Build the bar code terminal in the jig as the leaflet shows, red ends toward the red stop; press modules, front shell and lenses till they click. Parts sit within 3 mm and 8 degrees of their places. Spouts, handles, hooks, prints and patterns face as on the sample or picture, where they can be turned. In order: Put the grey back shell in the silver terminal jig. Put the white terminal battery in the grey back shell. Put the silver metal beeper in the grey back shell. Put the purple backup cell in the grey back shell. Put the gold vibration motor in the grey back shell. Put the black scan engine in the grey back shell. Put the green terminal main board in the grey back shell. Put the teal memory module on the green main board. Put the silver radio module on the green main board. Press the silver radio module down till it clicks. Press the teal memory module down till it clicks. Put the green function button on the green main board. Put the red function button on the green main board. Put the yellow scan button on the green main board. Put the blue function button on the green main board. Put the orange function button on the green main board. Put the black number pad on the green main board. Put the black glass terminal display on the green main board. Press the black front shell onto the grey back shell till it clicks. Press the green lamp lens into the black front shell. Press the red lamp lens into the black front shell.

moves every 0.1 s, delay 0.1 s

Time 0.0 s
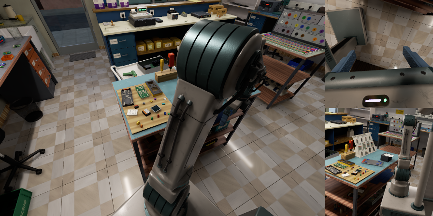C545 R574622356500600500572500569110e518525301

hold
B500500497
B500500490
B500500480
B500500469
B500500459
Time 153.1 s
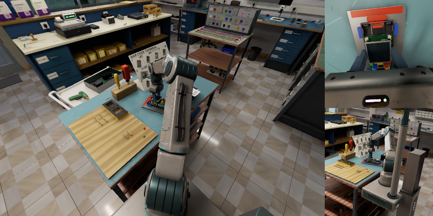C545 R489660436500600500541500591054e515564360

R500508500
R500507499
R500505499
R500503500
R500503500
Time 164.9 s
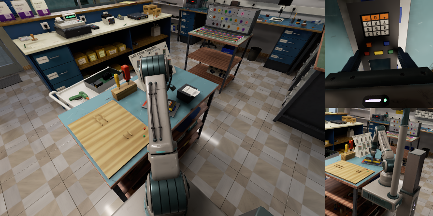C545 R497667433500600499459499409079e492562359

hold
hold
R500502499499500500511
hold
hold
hold
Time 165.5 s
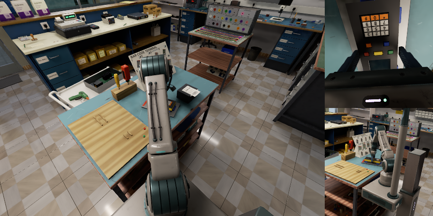C545 R497668432500600498459498409090e492562359

hold
R501499500
R501496500
R500491500
R498485496501499500500
R496477489501496500500
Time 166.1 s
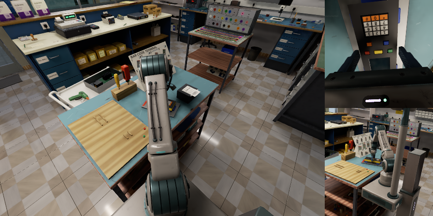C545 R497665432500600498459498409090e492561358

R493475477500492500500e502474478
R488480463500487500500e502469472
R485489454500484500500
R483494450500483500500
R484498450500483500500
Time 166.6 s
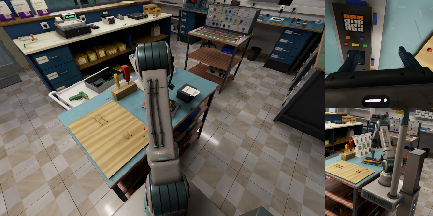C545 R491655415500600499479499402090e492547346

R484501450500483500500
R484502450499483500500
R484502450499483500500
R484503450500483500500
R484504450500483499500
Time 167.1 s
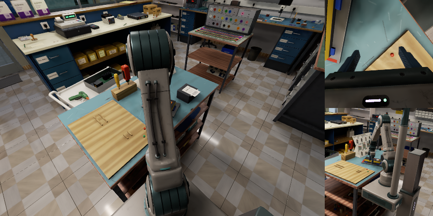C545 R482656388500600500511500401090e491535329

R485506454500484500500
R487509461500486500500
R491511472499490500500
R494511484499494500500
R498509493
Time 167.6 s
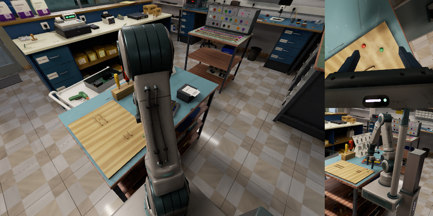C545 R476660367501600500535500406090e490530319

hold
R500501499500500500500
hold
hold
R496506499500500500460
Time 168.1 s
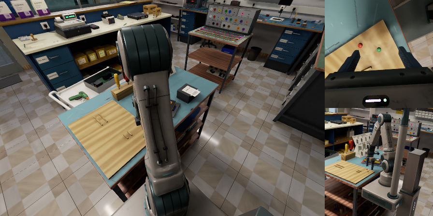C545 R475662366501600500537500407090e489530320

R492512497500500500460
R491516497500500500460
R494517498500500500472e495508515
R498516499
R500514499
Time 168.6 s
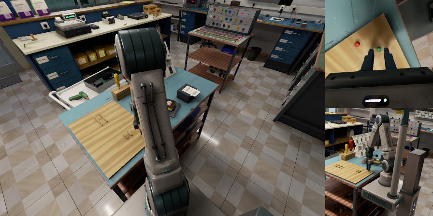C545 R472669365501600500537500407022e486533325

R500510500
R500506500
R500503501
hold
hold
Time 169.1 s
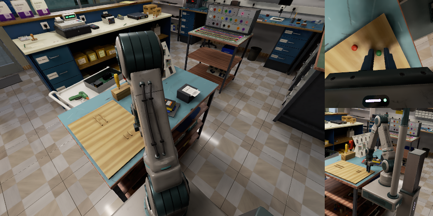C545 R472673365501600500537500407022e485535329

hold
R500500499500500500478
hold
R500500500
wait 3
R500497500
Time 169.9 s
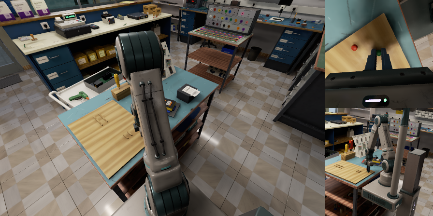C545 R472673365501600500537500407010e485535329

R500493500
R500486501
R500478503
R501473512500498500500
R501471524500495500500
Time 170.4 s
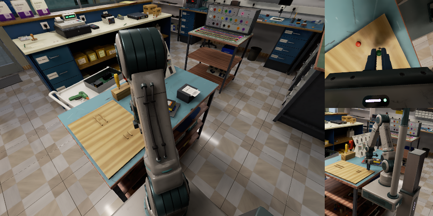C545 R472666366501600500537500407010e487533324

R502474537500492500500
R503481545500490500500
R503489550500489500500
R503494552500489500500
R503497552500489500500
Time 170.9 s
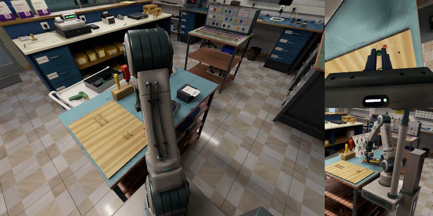C545 R474655388501600500552499414010e490534327

R503497552500489500500
R503498552500489500500e506522531
R504499552501490500500e507525531
R504500550501490500500
R503502548501490500500
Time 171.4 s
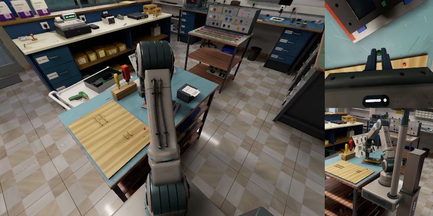C545 R476654416501600499568499426010e492545344

R502504543500491500500
R502507534500493500500
R501509523501495500500
R501509513501497500500
R500506506
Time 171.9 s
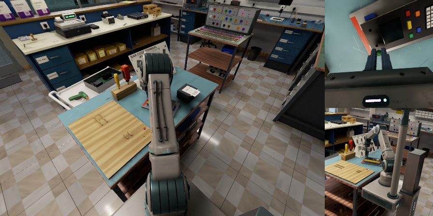C545 R477657434501600500577499436010e493559357

R500503502
hold
hold
R500503501
R500505501
R499506501
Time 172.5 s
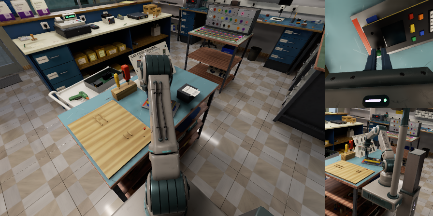C545 R477659436501600500577499437010e493561359

R499505500
R500505500
R500504500
R500503500
R500502500
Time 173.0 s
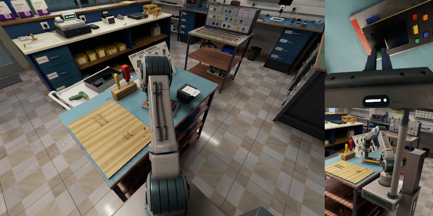C545 R477662436501600500577499437011e493563360

R500502500
R500502500
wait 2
R500505500
R500509500
R500513500
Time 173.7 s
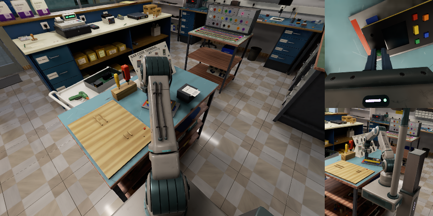C545 R477663436501600500577500437011e493563360

R500517500
R500519500
R500520500
hold
R500519500
R500514500
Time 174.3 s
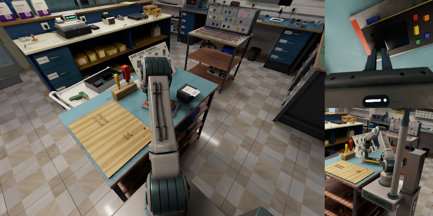C545 R476663437501600501577500437011e492564362

R500509499
R500504499
R500501499
R500500500
hold
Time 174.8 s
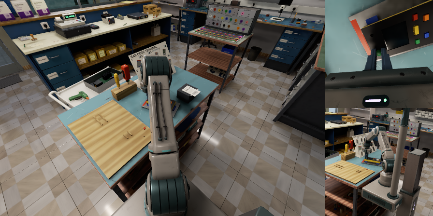C545 R477662436501600500577499437011e493563360

hold
R500500500500499500512
hold
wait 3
R500499500
R500496500
